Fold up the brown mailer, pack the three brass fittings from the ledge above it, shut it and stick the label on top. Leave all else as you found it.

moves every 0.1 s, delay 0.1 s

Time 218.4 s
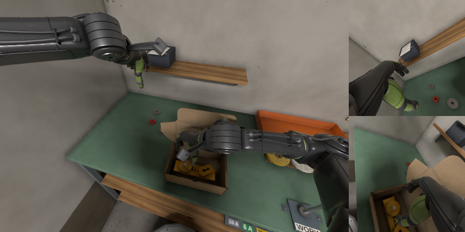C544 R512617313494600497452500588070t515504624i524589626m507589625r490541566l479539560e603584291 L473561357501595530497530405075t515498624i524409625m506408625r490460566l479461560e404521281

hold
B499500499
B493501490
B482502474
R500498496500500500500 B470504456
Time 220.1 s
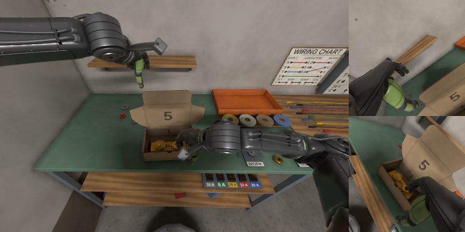C545 R512617312494600496452500588070t515504624i524588626m507589625r490541566l479539560e603584291 L473561357501595530497530405075t515498624i524409625m506408625r490460566l479461560e404521281

hold
hold
hold
R499486506503501501500t500512500i500490500m500488500 L487503497498500496500t500487500i500513500m500512500
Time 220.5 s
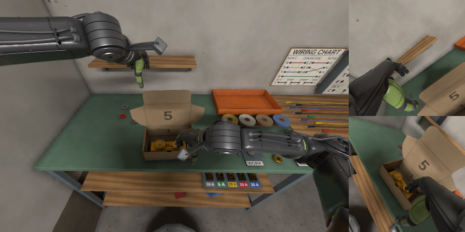C544 R512617313494600497452500588070t515504624i524588626m507589625r490541566l479539560e603584292 L473561357501595530497530405075t515498624i524409625m506408625r490460566l479461560e404521282

R498471512505503501500 L473507493497500491500
R497465514506504501500t500511500i500490500m500488500 L467509491497500489500t500488500i500512500m500512500
R496466514506503501500t500510500i500490500 L466509492496500490500t500489500i500511500m500512500
R498467515507503501500i500494500m500495500 L467509493496501490500t500491500i500505500m500506500
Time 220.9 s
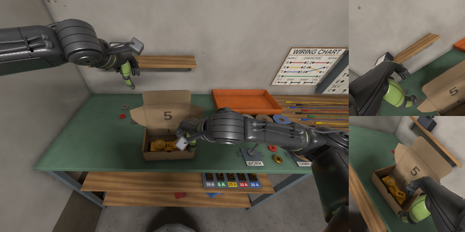C544 R512605318492600504456493589046t515516625i524578626m507576625r490541566l479539560e601580294 L463564355513596526500527404049t515485624i524422625m506421625r490460566l479461560e394527276

R499467515507503502500t500502500i500495500m500496500 L469509493496501490500t500498500i500505500m500505500e474518477
R499467515506504502500m500499500 L470509493496500490500t500498500m500503500e477517477
R499466516506504501500t501505499i500496499m500497499l500500499 L470509493496500490500t500498500m500502500e479518477
R499467515506503501500t500501500i500499500m500499500l501500500 L469510493496500490500t501489498i499506499m500505499r500499498l500499498
